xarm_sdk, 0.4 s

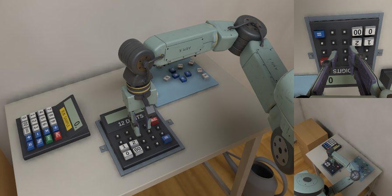R 532 281 889, 0 0 -100, 0 100 0, 27. Base. Camera -9 459 1510, 70 -26 -67, -38 -92 -4
arm.set_servo_cartesian([531.6, 281.1, 889.4, 179.8, 0.2, -179.8])
arm.set_gripper_position(193)
base.move(0.0, 0.0, 0.0)

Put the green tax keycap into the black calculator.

arm.set_servo_cartesian([631.9, 207.6, 890.9, 180.0, 0.1, -194.7])
base.move(0.1, 0.2, 0.0)
